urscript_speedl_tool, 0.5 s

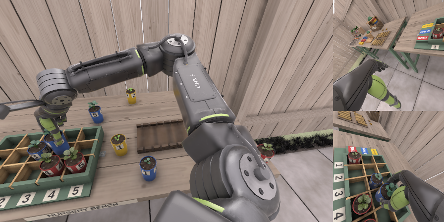R -354 351 320, -9 99 -12, -81 0 59, 45, tips 17 17 125, 21 77 126, 3 76 126, -10 40 66, -22 39 60. L -538 248 -143, 0 100 1, 90 1 -44, 96, tips 15 12 123, 21 -106 124, 4 -106 125, -13 -107 122, -28 -104 102. Base. Head -59 38. Camera 1286, 0 61 79, 100 0 0

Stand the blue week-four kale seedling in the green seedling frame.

speedl(in_tool([-0.012, 0.000, 0.074, 0.00, 0.00, 0.00]), a=5) # right
rq_move(175) # right
set_thumb([0.000, 0.000, 0.000]) # right
set_index([0.000, 0.000, 0.000]) # right
set_middle([0.000, 0.000, 0.000]) # right
set_ring([0.000, 0.000, 0.000]) # right
set_little([0.000, 0.000, 0.000]) # right
speedl(in_tool([0.000, 0.000, 0.000, 0.00, 0.00, 0.00]), a=5) # left
rq_move(0) # left
set_thumb([0.000, 0.000, 0.000]) # left
set_index([0.000, 0.000, 0.000]) # left
set_middle([0.000, 0.000, 0.000]) # left
set_ring([0.000, 0.000, 0.000]) # left
set_little([0.000, 0.000, 0.000]) # left
set_base([0.000, 0.000, 0.000])
set_head([0.00, 0.00])
